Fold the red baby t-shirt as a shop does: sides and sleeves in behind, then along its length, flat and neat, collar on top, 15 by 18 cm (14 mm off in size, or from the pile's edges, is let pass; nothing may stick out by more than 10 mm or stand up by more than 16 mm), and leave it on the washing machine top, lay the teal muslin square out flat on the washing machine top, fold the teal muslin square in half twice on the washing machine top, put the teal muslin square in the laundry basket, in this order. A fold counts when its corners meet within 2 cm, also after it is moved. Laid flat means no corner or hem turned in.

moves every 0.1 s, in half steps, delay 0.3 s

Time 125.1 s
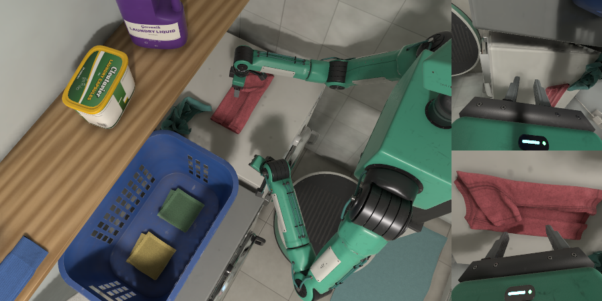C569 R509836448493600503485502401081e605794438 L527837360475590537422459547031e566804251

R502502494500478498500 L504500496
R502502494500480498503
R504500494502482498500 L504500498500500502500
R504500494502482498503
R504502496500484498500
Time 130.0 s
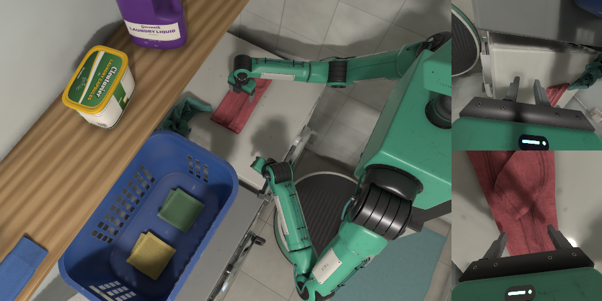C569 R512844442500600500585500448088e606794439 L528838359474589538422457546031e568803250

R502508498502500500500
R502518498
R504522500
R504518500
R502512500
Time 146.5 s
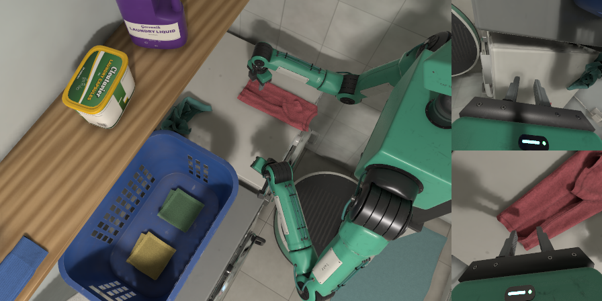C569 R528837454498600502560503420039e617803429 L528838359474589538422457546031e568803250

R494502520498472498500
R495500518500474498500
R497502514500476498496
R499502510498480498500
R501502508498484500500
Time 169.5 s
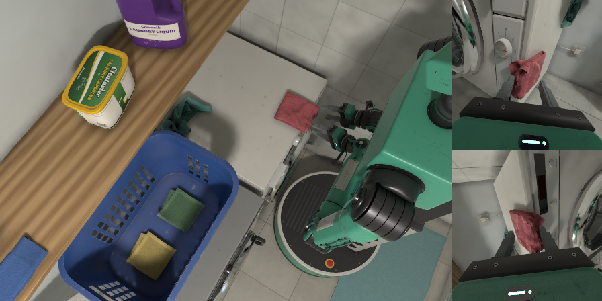C569 R600841423423546545539589477054e717778358 L591842403434545560461411523054e579814290

hold
hold
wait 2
R498500498 L500500500
hold
L498500500
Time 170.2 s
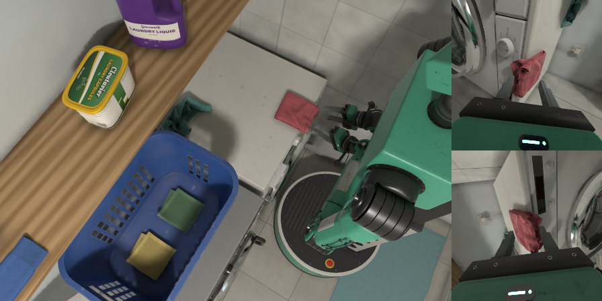C569 R602841422423546545539589477054e718777357 L592842402434545560461411523054e579814289

R500500500 L498500500
hold
hold
R496502500502500502500 L498502500502500502500
R492506499502500502497 L494506500
R488510501502500502500 L492510497502500502500
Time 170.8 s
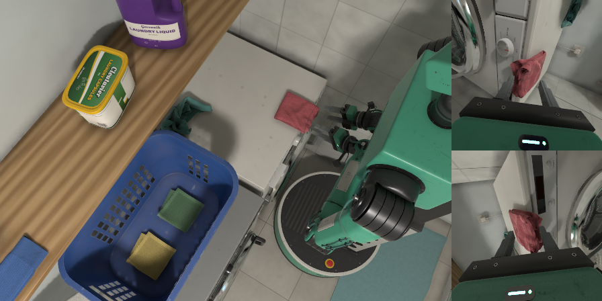C569 R601841422423546545539589477054e718777357 L592843402434545560461411523054e579814290

R486510501502500502500 L490510497502498502496e490500503
R484510503502500502500 L488512499
R484512503502500502496 L488512501502500504497
R484512503502500504500 L488512499
R486510501 L490510497502500502500
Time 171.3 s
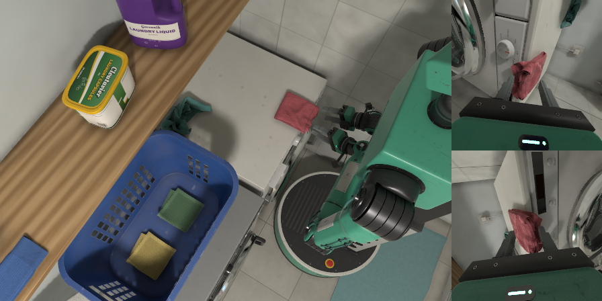C569 R599844422423543546537590478051e714781356 L590845402433543560463410522050e577814290

R488508501502500502500 L490510497502500502500
R490508499502500502500 L494508500
L496504500
hold
hold
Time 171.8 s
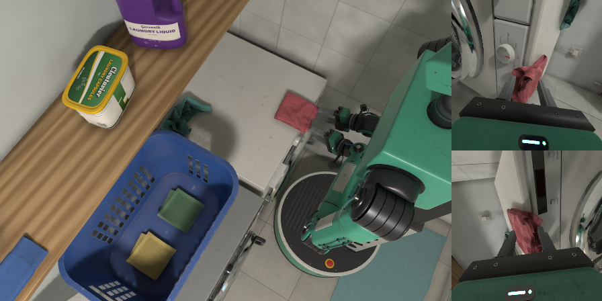C569 R595847423421541547535591479047e710784356 L587848402432540561465409521048e576814290

hold
R498500502 L500500500
R498502504 L498500502
R496504504 L496500502
R496504504 L496500502
R494504503 L496500502
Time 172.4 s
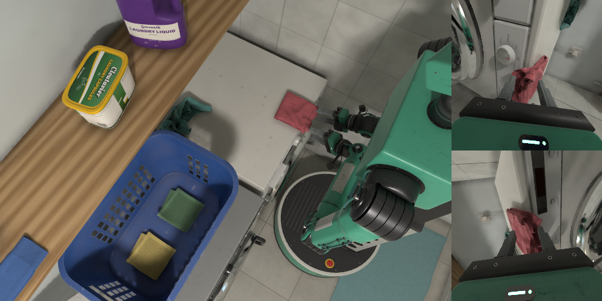C569 R594847423421540547534592479047e710785356 L587848402432540561465409521048e576814290

R494504503500500498503 L494500503
R494502503 L494500505
R492500505 L494500505500498500503
R492500505 L494500503
R492500505 L492500503
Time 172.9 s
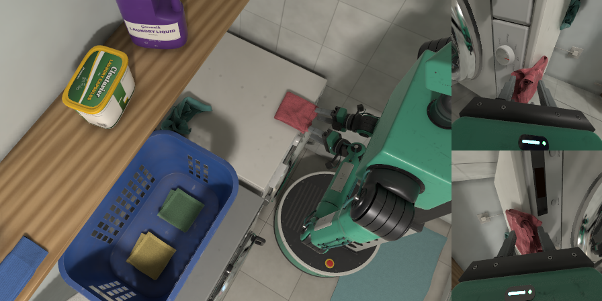C569 R593848425422541547535591479050e709786358 L585849403432540561465409521048e575814290

R494500505 L490500505
R492498505 L490498505
R492496505 L491498507
R492496505 L491498507
R492496505 L492496505
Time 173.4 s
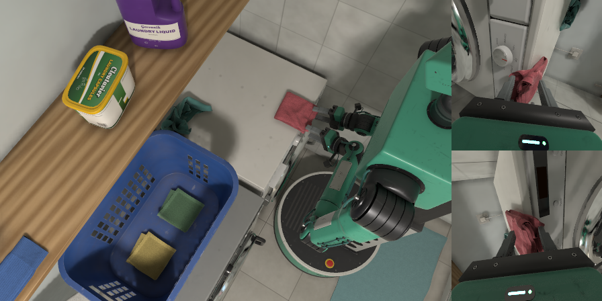C569 R590849426422541547535591479050e708788359 L583849405431540560465409520051e575813292

R492496503500500500483 L492496503500500500482
R494494501 L494496501
R494494501500500500474 L498496500500500500467
R496494502 L500496498
R496494502500500500493 L500496498500500500493
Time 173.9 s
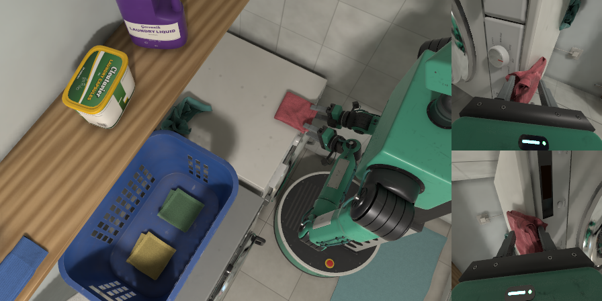C569 R588848428422541547535591479033e707790361 L581848406431540560465409520037e574813292

R498496500500500500493 L500496498500500500493
R498496500 L500498500500500500495
hold
hold
hold
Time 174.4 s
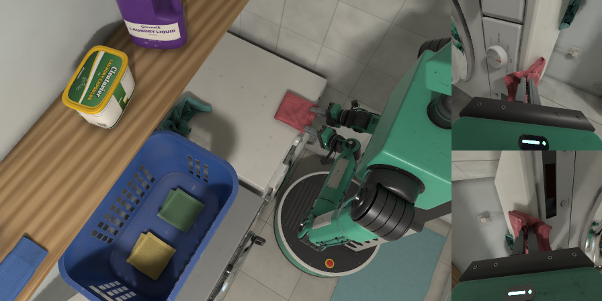C569 R587847428422541547535591479006e706790362 L581848406431540560465409520006e574813292

hold
hold
hold
hold
hold
hold
hold
hold
hold
hold
hold
hold
L500498498
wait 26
R498492500 L498492500
R496484502498500498500 L496486502498502498500
R492480503497500494500 L494480503497502494500
R490478505497500494500 L492478503497500494500
R489476507497500494500e499506512 L490476505497500494500
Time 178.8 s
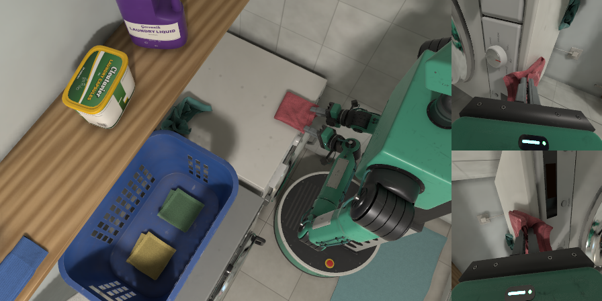C569 R587846428422541547535591479006e707790362 L580847407431540560465409521004e573813292

R489476507497500494500e499506514 L489476507497500494500
R487474507497500492500e499510518 L487474507497500492500
R485474507495500492500 L485472509495500492500
R483474509495500492500 L483472511495500492500e483496511
R483474511495500492500 L483472511495500492500
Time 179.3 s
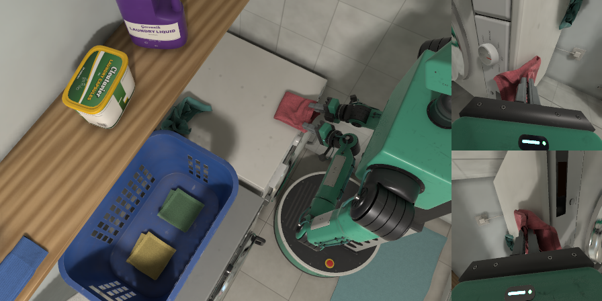C569 R584840430424547545541588476006e707792367 L578841408434547559459412524004e571813293

R483474511495500492500 L481472510495500492500
R481472510495500492500 L479470510495500490500
R479472510495500490500 L479470510495500490500
R479470510495500490500 L479470512495500490500
R479470512493500489500 L479470512493500489500
